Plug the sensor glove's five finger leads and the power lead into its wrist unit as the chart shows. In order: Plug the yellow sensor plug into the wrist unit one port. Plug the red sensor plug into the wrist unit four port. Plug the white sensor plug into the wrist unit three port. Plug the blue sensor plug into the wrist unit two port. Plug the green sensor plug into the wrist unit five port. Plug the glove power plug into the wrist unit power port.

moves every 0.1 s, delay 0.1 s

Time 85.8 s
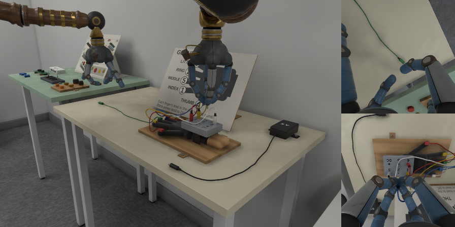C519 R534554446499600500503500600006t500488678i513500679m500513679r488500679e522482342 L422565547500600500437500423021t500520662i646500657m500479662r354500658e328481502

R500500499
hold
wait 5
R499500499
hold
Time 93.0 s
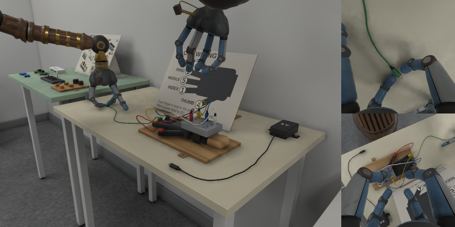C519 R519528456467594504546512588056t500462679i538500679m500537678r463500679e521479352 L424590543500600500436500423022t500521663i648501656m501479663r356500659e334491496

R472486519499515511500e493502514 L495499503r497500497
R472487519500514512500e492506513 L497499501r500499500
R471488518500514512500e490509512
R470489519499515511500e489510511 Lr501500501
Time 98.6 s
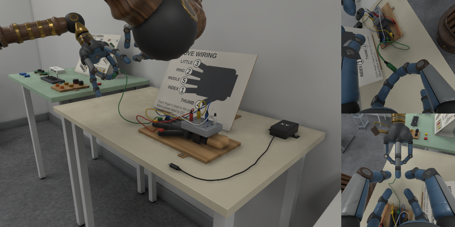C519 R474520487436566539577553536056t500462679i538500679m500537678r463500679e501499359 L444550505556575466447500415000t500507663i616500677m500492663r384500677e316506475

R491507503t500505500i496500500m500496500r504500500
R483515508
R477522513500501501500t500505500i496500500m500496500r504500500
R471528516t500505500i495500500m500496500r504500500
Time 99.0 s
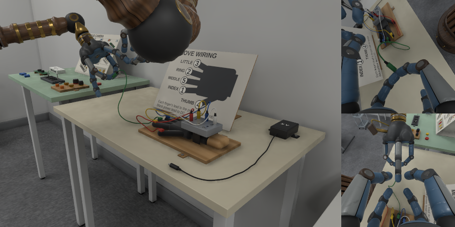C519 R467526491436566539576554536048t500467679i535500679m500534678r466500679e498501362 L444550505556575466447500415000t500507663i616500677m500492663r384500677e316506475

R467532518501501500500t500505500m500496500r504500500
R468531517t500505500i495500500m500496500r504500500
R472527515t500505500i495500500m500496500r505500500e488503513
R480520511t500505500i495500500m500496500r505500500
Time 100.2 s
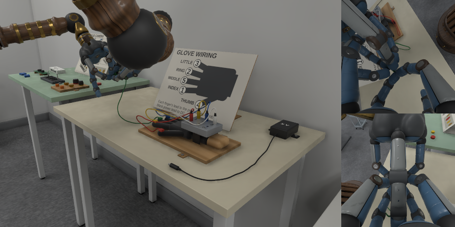C519 R450544502436565540577554535014t500486679i518500679m500519679r482500679e489504369 L444550505556575466447500415000t500507663i616500677m500492663r384500677e316507475

Rt500505500i494500500m500495500r506500500
Rt500501500i494500500m500494500r506500500
Ri496500499m500499499r502500499
Rt500509495i488500493m500488493r512500493
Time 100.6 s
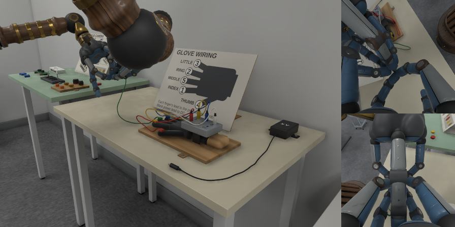C519 R450544501436565540577553535009t500487680i514500681m500516680r486500680e489504369 L444550505556575466447500415000t500507663i616500677m500492663r384500677e316507475

Rt500517490i478500485m500478486r522500485
Rt500522486i471500479m500471480r530500479
hold
Lt500494495m500506495
R502497497 Lt500498498m500502498
R503496496m501472481 Lt500501500m500499500
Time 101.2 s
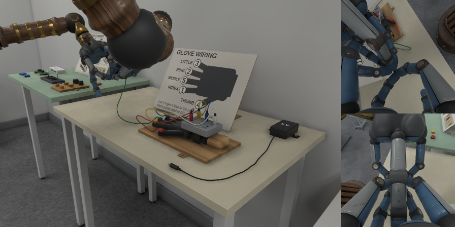C519 R450544502436565540577554535005t500490679i512500679m499515679r487500679e489504369 L444550505556575466447500415000t500507663i616500677m500492663r384500677e316507475

R506494495 L500500499t500502500
R509493493 L499499499t500502500m499498500
R515492489 L497498500t500504500i505500498m500496500r495500498
R522491485500498499500 L492496503t500509500i517500491m500491500r483500491
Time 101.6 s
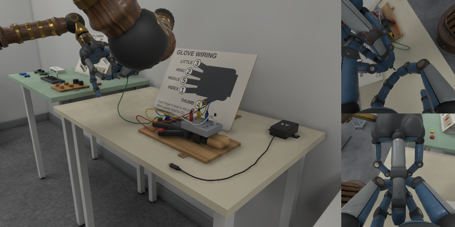C519 R453542499436566540577553535005t500490679i512500679m499515679r487500679e490505366 L444550505556575466447500415000t500509663i616500677m500491663r384500677e316507475

R530492480501494496500 L484492506t500511500i520500488m500489500r480500488
R535494476501490493500e521485496 L479488506501501501500t500508500i519500488r481500488
R536495474500487490500e524481499 L483487501506502503500i513500491r487500490
R535495474500485489500e523481501 L490489495512502506500i509500493r490500493
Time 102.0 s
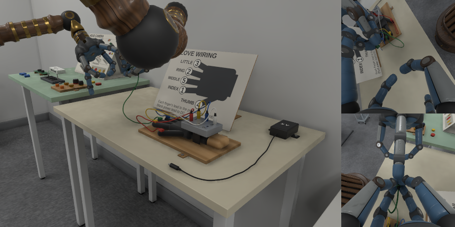C519 R467539491437570535577547544005t500490679i512500679m499515679r487500679e498500363 L437546508555577467447501415020t500520663i638500664m500480663r362500664e310504475

R533495473501484489500e521481501 L496492491516503508500i506500495r494500495
R533494473501484488500 L500493491517503508500
R532494472500484488500 L501493491517503508500
R531493472500484488500 L502495489516503508500r499500499e504488517
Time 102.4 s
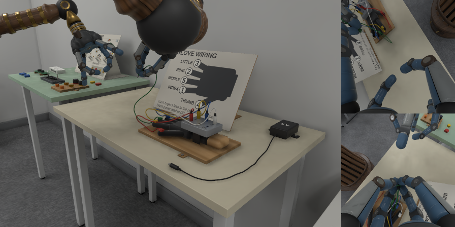C519 R481537479444580523572533562005t500490679i512500679m499515679r487500679e506494360 L435544506545588484443515419022t500521663i645500658m500479663r355500658e308500478

R531492473500484488500 L502495490516503508500
R530493472500484489500 L503496490517503508500
R531493471500485489500e518482491 L503496489517503508500
R531493471500485488500e518482490 L503497489515503508500
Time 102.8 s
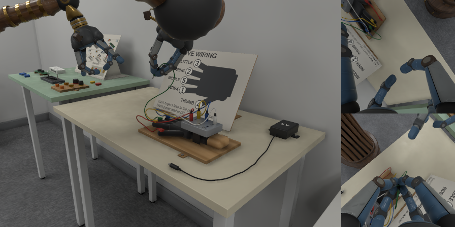C519 R495535467454588512560521577005t500490679i512500679m499515679r487500679e513488356 L436542503534594506437527427022t500521663i646500658m500479663r354500657e311496485

R530493471500484488500e517483489 L503497491513502506500
R530494472501484489500 L502498493510501505500
R530494472501485489500 L501498495507501504500
R529496471500485488500 L501498496504501502500
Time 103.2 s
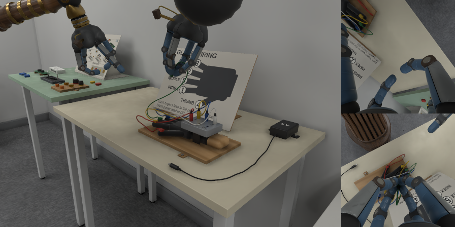C519 R510532455468595505543510590005t500490679i512500679m499515679r487500679e520483348 L437542500526594522432533435022t500521663i646500658m500479663r354500657e316494489

R529499471500485488500 L501499497502501501500
R529503472500485489500e512489480
R524514476500485489500e508493482
R517525482501485489500e503500485
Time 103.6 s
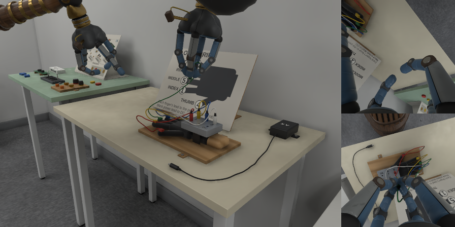C519 R523534443485599501523503597005t500490679i512500679m499515679r487500679e524480339 L437541500524594524431534436022t500521663i646500658m500479663r354500657e317493490

R508534490501486489500e498506490
R501538496500488491500e495508496
R498533499500493494500
R498524499
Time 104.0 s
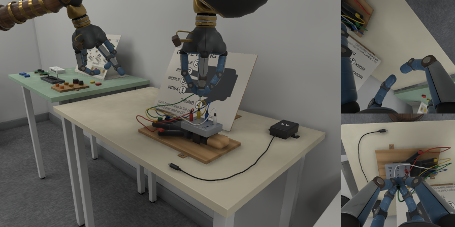C519 R527549440498600500504500600005t500490679i512500679m500515679r487500679e522483335 L437541500524594524431534436022t500521663i646500658m500479663r354500657e317493490

R499514499501500499500
R499507499
R500502499
hold
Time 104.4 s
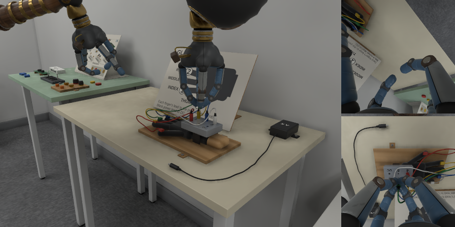C519 R527555440500600500503500600005t500490679i512500679m500515679r487500679e521485335 L437541500524594524431534436022t500521663i646500658m500479663r354500657e317493490

hold
hold
R499505498
R498510498
R498514498
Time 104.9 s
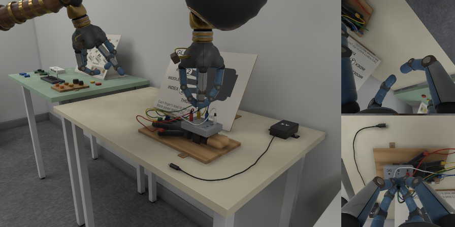C519 R527556439500600500503500600005t500490679i512500679m500515679r487500679e520486335 L437541500524594524431534436022t500521663i646500658m500479663r354500657e317493490

R499515499
R499511499
R500505499500500499500
R500501499
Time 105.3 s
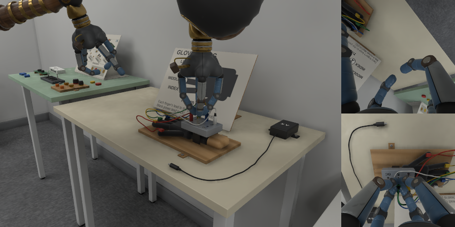C519 R526562439500600500503500600005t500490679i512500679m500515679r487500679e519488335 L437541500524594524431534436022t500521663i646500658m500479663r354500657e317493490

hold
hold
R499500499
hold
R499502499
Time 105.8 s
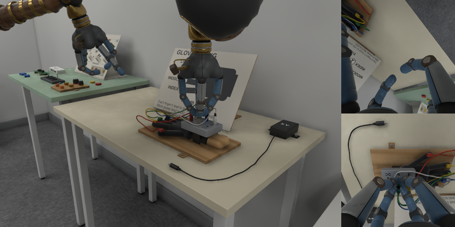C519 R526562440501600500503500600005t500490679i512500679m500515679r487500679e519488335 L437541500524594524431534436022t500521663i646500658m500479663r354500657e317493490

R499504499500499501500
R499505499
R500504499500500500500
R500505498
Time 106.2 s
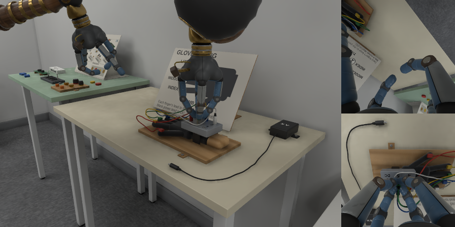C519 R526564440500600500503500600005t500490679i512500679m499515679r487500679e518489335 L437541500524594524431534436022t500521663i646500658m500479663r354500657e317493490

R499506498
R499506499e500499503
R499507499
R499507499
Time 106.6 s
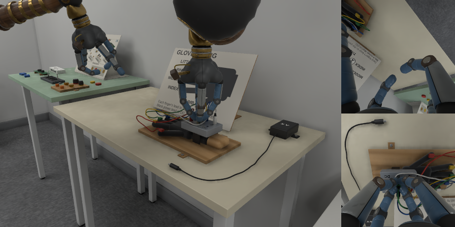C519 R526566440500600500503500600005t500490679i512500679m499515678r487500679e518489335 L437541500524594524431534436022t500521663i646500658m500479663r354500657e317493490

R499508498
R499510498
R499512499
R499510499 L500499499
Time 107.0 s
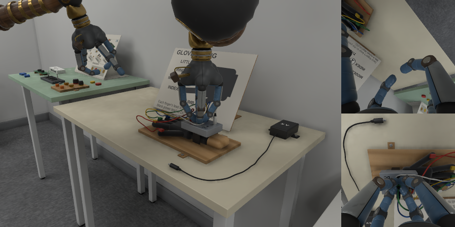C519 R526568440500600500503500600005t500490678i512500678m500514678r487500678e518489336 L437541500524594524431534436022t500521663i646500658m500479663r354500657e318493490

R499512499
R499500499
L501500500
hold
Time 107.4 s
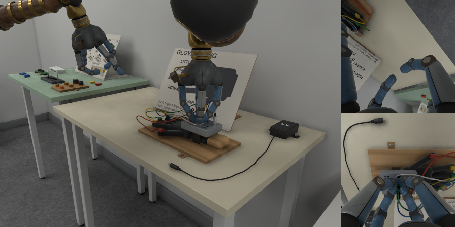C519 R526567440500600500503500600005t500490679i512499678m500515678r487500678e518489336 L437542500524594524431534436022t500521663i646500658m500479663r354500657e318493490

hold
hold
hold
R499500499t500518489i475500483m500474483r526500483
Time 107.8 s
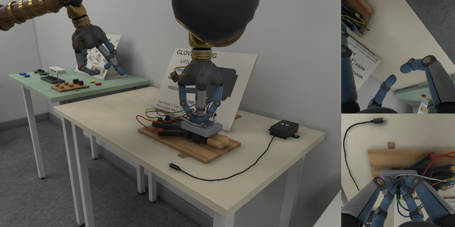C519 R526567440500600500503500600005t500490679i512500678m500515678r487500679e518489336 L437541500524594524431534436022t500521663i646500658m500479663r354500657e317493490

R499499499t500508494i486500491m500484491r515500491
Rt500498499i499500498m500497498r501500498
Rt500494500i504501500m500502500r497500500
Ri504501500r497501500
R499499498t500496501i504501501m501501501r497501501
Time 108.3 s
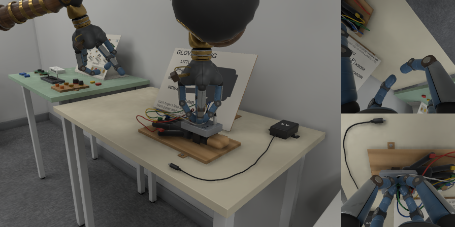C519 R526567440500600500503500600012t500484678i515500678m499516679r485499679e518489335 L437541500524594524431534436022t500521663i646500658m500479663r354500657e317493490

Rt500499501i502500501
hold
Rt500501500i499500500r499500500
Rm501499499
R500495499t500496500i503500500m501503499r495500500 L501500497
R500486499t500490500i510500500m501510499r488500500 L503500494
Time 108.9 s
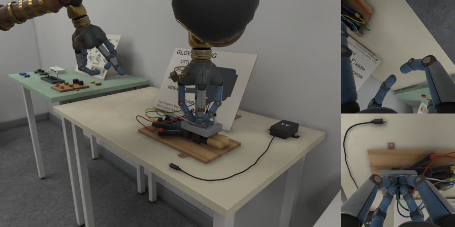C519 R526567439500600500503500600014t500484679i516500679m500517679r483500679e518489335 L437541500524594524431534436022t500521663i646500658m500479663r354500657e318493490

R500475499500501501500t500486500i515500500m500518499r480500500 L506501489
R500465499500503503500t500483500i518500500m499519500r475500499 L511502481499500501500
R500463499499507505500e509487505 L518503472498499502500
R501469499498511508500m499506501r494500501 L523505465497499503500
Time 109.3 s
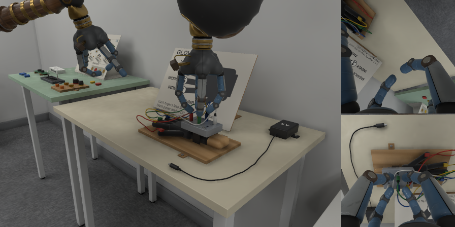C519 R526555439497600500506500600048t500466679i532500679m500534678r462500678e521486335 L441542494523595523431533436022t500521663i646500658m500479663r354500657e325496490

R501475499498513511500r502500501 L527506460497499503500e543511498
R501478499498514512500r505500501 L529507457497499503500e546510496
R501478499499515512500i501500500 L530507455497499503500e548511493
R501478498499515512500 L529508455497499503500e548511490
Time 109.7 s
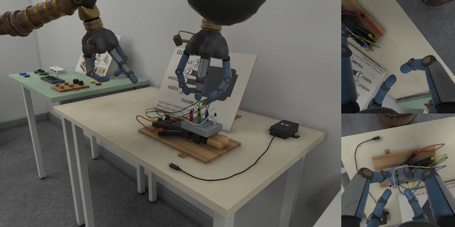C519 R526544440482598499526505597056t500463679i537500679m500538679r461500679e521484337 L453546477518597518431526433022t500521663i646500658m500479663r354500657e344501488

R502478497498514511500 L529508455497500503500e546510487
R503478497498514511500e507488501 L529509456497500503500e545508486
R503479495498514512500e510485497 L529510456497499502500e544506485
R505479494499514512500e507491496 L528510456497499502500e543505483
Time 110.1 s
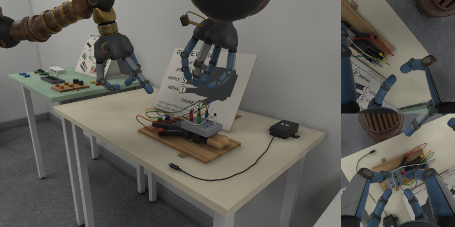C519 R527535439465594503545514588056t500463679i538500679m500538679r462500679e524480336 L466550457513598514430519431022t500521663i646500658m500479663r354500657e364505481

R505480493499514511500e504495495 L528510457496499502500e542504482
R505480493499514511500e506492493 L529511457496499502500e541502481
R506480492498514511500e507490492 L528512458497499502500e540500480
R507480492498514512500e504494492 L528513458497500502500e538498479
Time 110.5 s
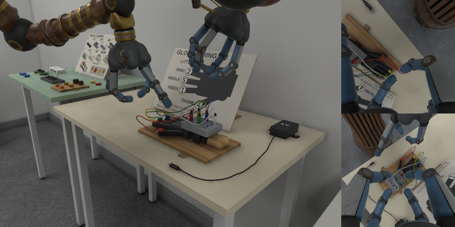C519 R529526436451587510560524577056t500463679i538500679m500538679r462500679e526478331 L479555438508599509431512429022t500521663i646500658m500479663r354500657e383506473

R506481492499514512500 L528515458496500502500e537497478
R506481491499514511500 L527517459496499501500e535496478
R506481491498514511500 L526519460496499501500e534496477
R506481491498514512500 L526522462496499501500e533495475
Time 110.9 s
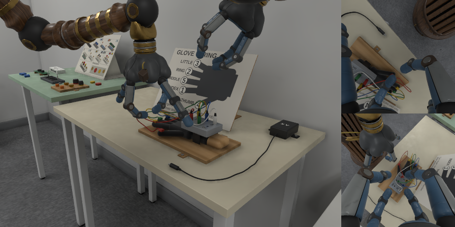C519 R532517433441578520569537562056t500463679i538500679m500538679r462500679e526479326 L492562420503600505432505427022t500521663i646500658m500479663r354500657e400504463

R506482491499514511500 L524525466497499501500e529495476
R506484492499513510500 L519527473498500500500e521497479
R505486493499510508500 L512525482498500499500e513499484
R502489495499507506500 L505518492
